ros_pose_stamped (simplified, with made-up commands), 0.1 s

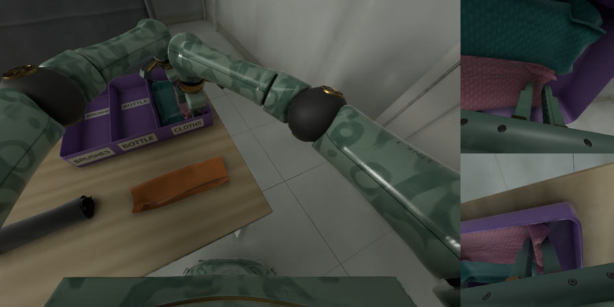R 623 121 29, 18 15 -97, -89 -39 -23, 16. L 799 197 29, 43 -3 -90, 82 42 38, 16. Base. Head 0 57. Camera 220 0 401, 54 0 -84, 0 -100 0
right_pose: {position: {x: 0.6231, y: 0.1212, z: 0.0293}, orientation: {x: -0.832, y: 0.542, z: -0.035, w: 0.114}}
right_gripper: {position: 0.0156}
left_pose: {position: {x: 0.7987, y: 0.1968, z: 0.0289}, orientation: {x: 0.528, y: 0.819, z: 0.108, w: 0.196}}
left_gripper: {position: 0.0159}
base: {forward: 0.0000, left: 0.0000, turn_left: 0.000}
head: {pan: -0.002, tilt: 0.999}

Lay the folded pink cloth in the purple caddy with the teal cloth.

right_pose: {position: {x: 0.6173, y: 0.1187, z: 0.0286}, orientation: {x: -0.834, y: 0.544, z: -0.024, w: 0.091}}
left_pose: {position: {x: 0.8060, y: 0.2009, z: 0.0297}, orientation: {x: 0.525, y: 0.815, z: 0.119, w: 0.213}}
head: {pan: -0.005, tilt: 0.998}
